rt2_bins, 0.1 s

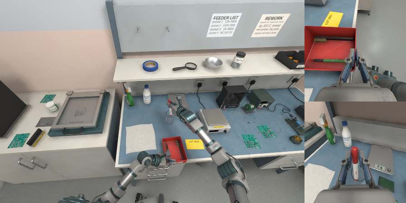R 716 7 223, 76 55 -35, 60 -80 3, 19. L 372 -63 52, 26 -78 -57, -95 -32 0, 2. Base. Camera 67 15 932, 67 13 -74, 19 -98 0

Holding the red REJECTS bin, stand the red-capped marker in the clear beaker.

0 132 128 128 133 118 127 255 128 128 128 128 128 128 255 128 128 128
